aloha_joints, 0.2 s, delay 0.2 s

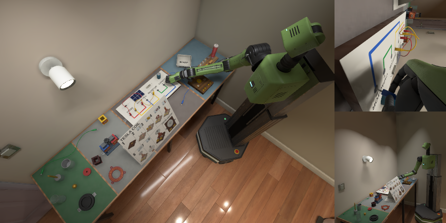R joints -4 30 88 -22 -35, 534 -431 54, 49 -69 -53, 82 57 0, 1, tips 19 35 106, 19 56 108, 6 45 63, -10 43 55. Torso joints 722. Base. Camera 702 442 1238, -9 -43 -90, -98 18 1
[-0.070, 0.531, 1.533, -0.391, -0.616, 0.01, 0.019, 0.035, 0.106, 0.019, 0.056, 0.108, 0.006, 0.045, 0.063, -0.010, 0.043, 0.055, 0.722, 0.000, 0.000, 0.000]

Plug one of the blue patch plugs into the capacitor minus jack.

[-0.067, 0.523, 1.516, -0.377, -0.623, 0.00, 0.021, 0.044, 0.102, 0.021, 0.046, 0.101, 0.006, 0.045, 0.063, -0.010, 0.042, 0.056, 0.722, 0.000, 0.000, 0.000]
